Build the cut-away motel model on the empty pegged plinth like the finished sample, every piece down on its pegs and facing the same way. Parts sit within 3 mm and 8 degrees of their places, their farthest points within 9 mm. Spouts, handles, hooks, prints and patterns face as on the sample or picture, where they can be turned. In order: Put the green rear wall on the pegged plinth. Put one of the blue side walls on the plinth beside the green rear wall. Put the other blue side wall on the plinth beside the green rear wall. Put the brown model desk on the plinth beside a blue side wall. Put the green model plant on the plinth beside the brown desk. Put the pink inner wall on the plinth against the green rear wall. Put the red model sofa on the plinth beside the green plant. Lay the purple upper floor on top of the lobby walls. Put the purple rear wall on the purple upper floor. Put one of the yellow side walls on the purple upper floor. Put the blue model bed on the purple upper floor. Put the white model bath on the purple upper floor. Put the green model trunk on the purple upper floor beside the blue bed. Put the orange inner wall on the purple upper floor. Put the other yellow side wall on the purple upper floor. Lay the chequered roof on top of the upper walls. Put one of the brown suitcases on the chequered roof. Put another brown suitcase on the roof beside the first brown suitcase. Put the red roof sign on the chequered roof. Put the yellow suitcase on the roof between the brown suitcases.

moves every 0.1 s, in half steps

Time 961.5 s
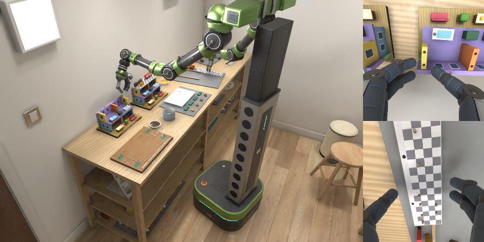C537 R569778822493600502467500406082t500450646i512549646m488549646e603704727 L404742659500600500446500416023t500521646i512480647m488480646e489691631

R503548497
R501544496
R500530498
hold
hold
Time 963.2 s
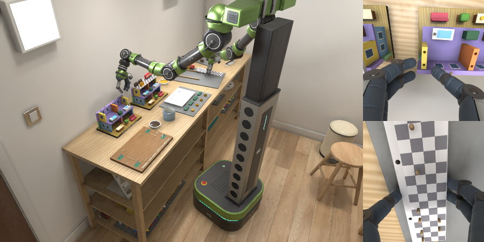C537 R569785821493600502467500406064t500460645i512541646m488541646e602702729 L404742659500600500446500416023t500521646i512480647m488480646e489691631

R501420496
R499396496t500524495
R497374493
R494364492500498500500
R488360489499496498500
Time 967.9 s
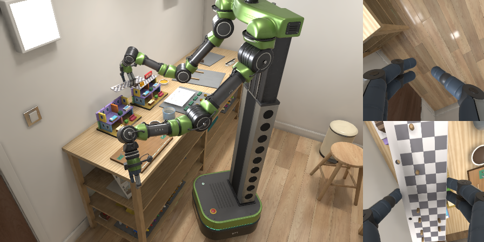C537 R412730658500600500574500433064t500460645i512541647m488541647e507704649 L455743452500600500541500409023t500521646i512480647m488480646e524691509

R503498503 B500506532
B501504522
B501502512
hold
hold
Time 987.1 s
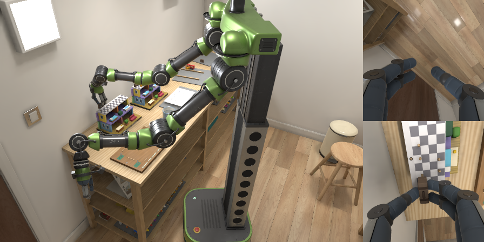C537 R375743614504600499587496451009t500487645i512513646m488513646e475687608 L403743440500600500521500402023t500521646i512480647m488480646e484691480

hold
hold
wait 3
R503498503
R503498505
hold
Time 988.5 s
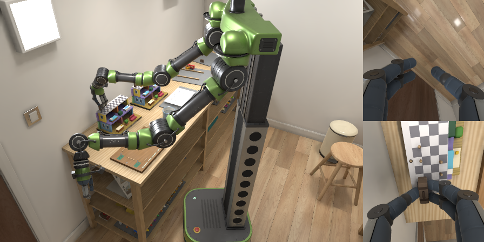C537 R375745615503600499587497452009t500487645i512513646m488513646e476688608 L403743440500600500521500402023t500521646i512480647m488480646e484691480

R505506503
R504508501
R504514501
R504514501
R506516501
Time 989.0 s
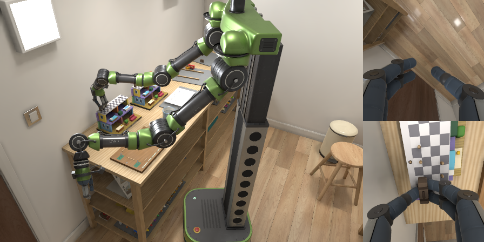C537 R375748615503600499587497452009t500487645i512513646m488513646e476688608 L403743440500600500521500402023t500521646i512480647m488480646e484691480

R506512501
R506510501
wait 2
R505504503t500512495i500489495m500489495
R503502503t500504499i500496499m500496499
R503500503t500499500i500501500m500501500
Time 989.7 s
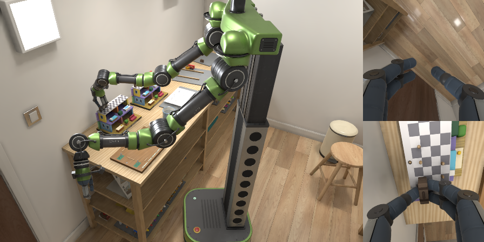C537 R375749615502600499588497452009t500487645i512513646m488513646e476688608 L403743440500600500521500402023t500521646i512480647m488480646e484691480

R503498503t500498500i500502500m500502500
Rt500497500i500503500m500503500
R503494503t500496500i500504500m500504500
R505478505t500488500i500512500m500512500
R508456510500504502500t500488500
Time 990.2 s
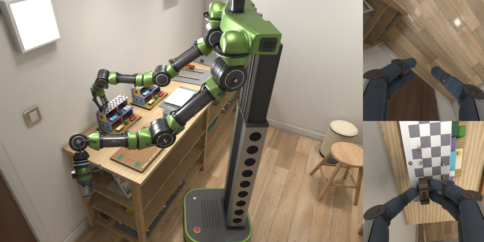C537 R375748616503600499587497452022t500480645i512519646m488519646e476688608 L403742440500600500521500402023t500521646i512480647m488480646e484691480

R518434529500510502500
R531420550500518500500
R548426577502528500500
R562438595502536500500
R571456609502542500500
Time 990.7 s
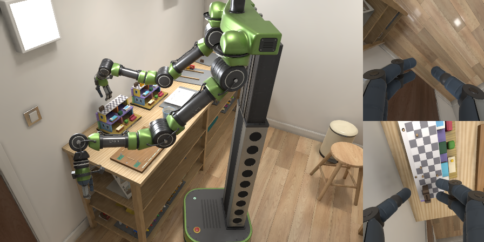C537 R382734627501600499580498440039t500472645i512527646m488527646e481693612 L403743440500600500521500402023t500521646i512480647m488480646e484691480

R574470614502544500500
R578482617502546500500
R578490615502546500500
R576494608502544500500
R570498596500540500500
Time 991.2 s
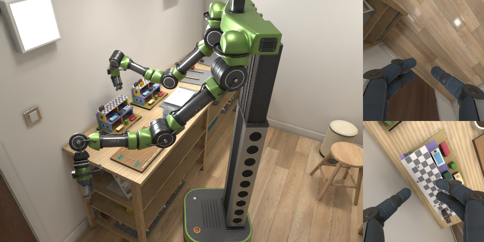C537 R397730651500600499556500417039t500471645i512527646m488527646e489700620 L403742440500600500521500402023t500521646i512480647m488480646e484691480

R558498579500532500500
R544500559500526498500
R527498535
hold
hold
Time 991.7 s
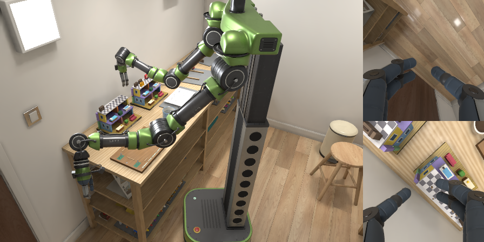C537 R406730663500600499541499409039t500471645i512527646m488527646e492701624 L403742440500600500521500402023t500521646i512480647m488480646e484691480

hold
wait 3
R502498499
hold
hold
B499498500
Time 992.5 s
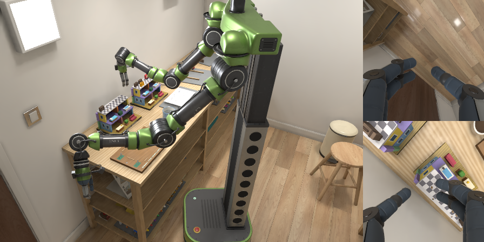C537 R406730662500600500541500409039t500471645i512527646m488527646e492701624 L403742440500600500521500402023t500521646i512480647m488480646e484691480

B498494499
B495487497
B492480495
B489473493
B487467492
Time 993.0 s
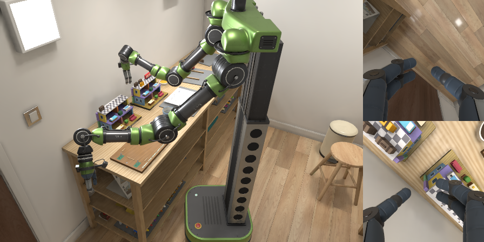C537 R411730674501600500539500408039t500471645i512527646m488527646e496701633 L405743452500600500520500402023t500521646i512480647m488480646e486692489

B485461491
B483456490
B481451488
B478446487
B476441486
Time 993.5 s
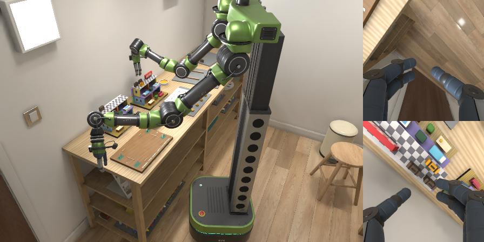C537 R425730705501600500535500407039t500471645i512527646m488527646e508701659 L410743483500600500516500401023t500521646i512480647m488480646e492691515

B475437485
R505500505 B474434484
B473432483
B472431483
B472429483
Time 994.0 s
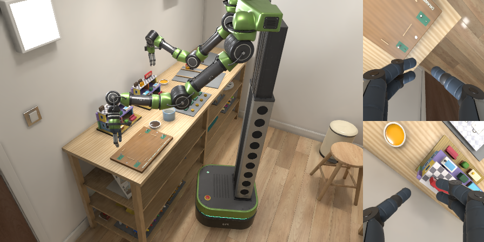C537 R448730748500600500530499405039t500471645i512527646m488527646e527701696 L420742528500600500510500400023t500521646i512480647m488480646e503691554

B471429483
B471429482
B471430482
B473430483
B473433484
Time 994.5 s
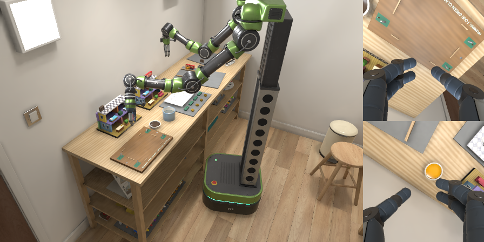C537 R475730792500600499524499403039t500471645i512527646m488527646e551701735 L433742573500600500504500400023t500521646i512480647m488480646e518691594

B475436485
B476440486
B478443486
B479448487
B481453488
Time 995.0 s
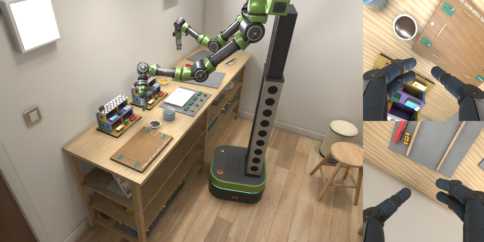C537 R498730826500600499519499402039t500471645i512527646m488527646e572701767 L446742610500600500499500400023t500521646i512480647m488480646e532691628

B483458490
R501496494502500500500 B486464491
B489470493
B491477495
B493483496
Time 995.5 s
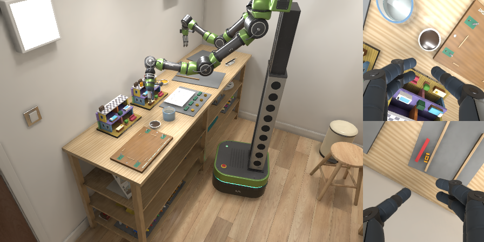C537 R512730844500600500517500401039t500471645i512527646m488527646e585702784 L454742629500600500496500400023t500521646i512480647m488480646e541691646

B496491498
hold
hold
hold
hold
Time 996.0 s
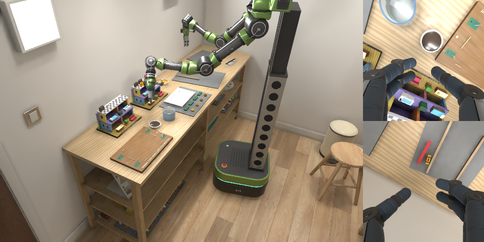C537 R512730844500600500516500401039t500471645i512527646m488527646e587702786 L454743630500600500496500400023t500521646i512480647m488480646e542691649

hold
hold
R519498515500506500500
R532498530500514500500
R556498552500524500500
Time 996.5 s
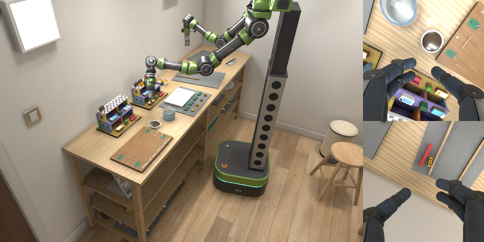C537 R516730848500600500512500401039t500471645i512527646m488527646e587702787 L454742631500600500496500400023t500521646i512480647m488480646e542691649

R572498570500532500500
R588500582500538500500
R598506591500542500500
R602516591500544500500
R600530589500544500500
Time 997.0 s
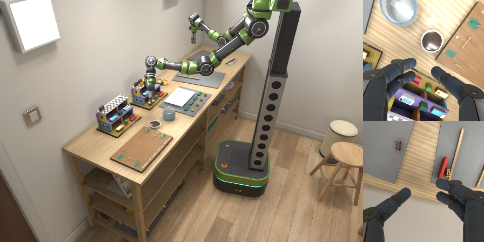C537 R534731866500600500483500401039t500471645i512527646m488527646e593702794 L454742631500600500496500400023t500521646i512480647m488480646e542691649

R596550582500542500500
R590568574502538500500
R578588563502532500500
R564602552502528500500
R551616538500522500500
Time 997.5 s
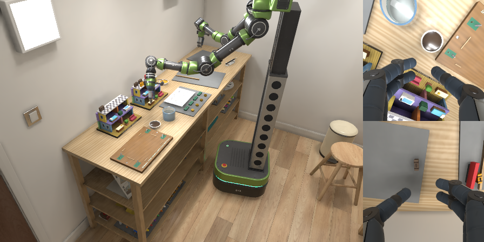C537 R551748880500600500459500409039t500471645i512527646m488527646e600703799 L454742631500600500496500400023t500521646i512480647m488480646e542691649

R539624527500516500500
R527622517500510500500
R516614510
R507592504502502500500
R504570499
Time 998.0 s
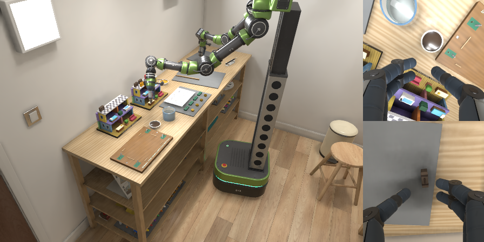C537 R555773884500600499453499412039t500471645i512527646m488527646e601702802 L454742631500600500496500400023t500521646i512480647m488480646e542691649

R503540497
hold
R502502499
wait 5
R500496498
hold
hold
R499508494t500508500i500492500m500492500
